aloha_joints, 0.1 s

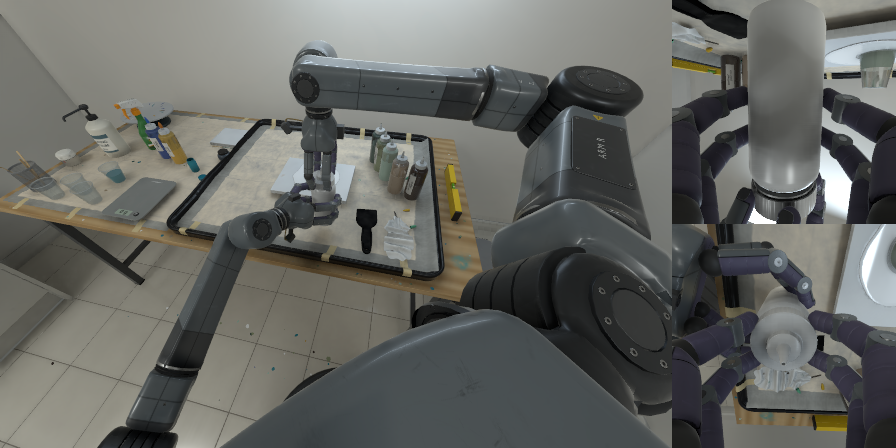R joints 108 69 -102 119 98 -92 90, 575 -293 991, 0 0 -100, 76 -65 0, 47, tips 23 -33 175, 22 33 175, -22 33 175, -22 -34 175. L joints 24 8 -44 94 -124 42 56, 573 -294 911, 33 -88 -34, 94 35 0, 64, tips 22 42 175, 22 -41 175, -22 -39 175, -22 41 175. Torso joints 585. Camera 116 -42 1403, 54 -35 -76, -54 -84 0
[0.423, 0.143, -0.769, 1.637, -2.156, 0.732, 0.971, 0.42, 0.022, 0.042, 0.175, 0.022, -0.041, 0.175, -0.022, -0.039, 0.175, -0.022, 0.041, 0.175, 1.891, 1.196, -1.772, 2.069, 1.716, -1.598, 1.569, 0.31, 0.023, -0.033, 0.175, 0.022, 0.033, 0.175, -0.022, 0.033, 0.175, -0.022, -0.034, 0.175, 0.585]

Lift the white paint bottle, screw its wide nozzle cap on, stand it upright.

[0.422, 0.144, -0.769, 1.641, -2.161, 0.731, 0.975, 0.33, 0.022, 0.022, 0.171, 0.022, -0.011, 0.167, -0.022, -0.010, 0.167, -0.022, 0.010, 0.167, 1.914, 1.194, -1.797, 2.071, 1.721, -1.592, 1.954, 0.21, 0.022, -0.014, 0.170, 0.022, 0.003, 0.166, -0.022, 0.004, 0.166, -0.022, -0.003, 0.166, 0.585]
